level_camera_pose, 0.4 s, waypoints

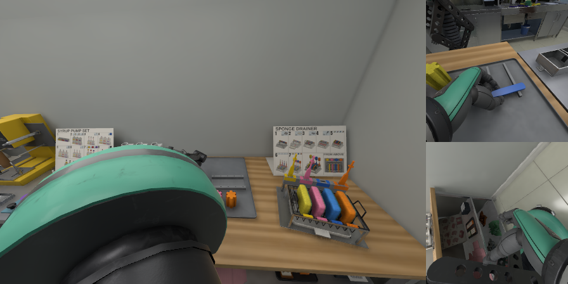R 149 719 -264, 11 9 99, 71 69 -14, 96, tips 15 -12 123, 21 106 124, 4 106 125, -13 107 122, -28 104 102. L -219 597 546, -57 82 3, 5 0 100, 7, tips 15 -31 125, 15 -63 126, 6 -43 74, -9 -40 66, -21 -39 60. Base. Head 63 28. Camera 1420, -2 49 87, 100 4 0
R537680184511509599571569486096t500500500i500500500m500500500r500500500l500500500 L445649387443582503505500600007t500500500i500500500m500500500r500500500l500500500 B500500500 E500500

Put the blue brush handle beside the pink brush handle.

L445649387443582503505500600000t503472488i505528488m500500496r499500496l501500496 E499500
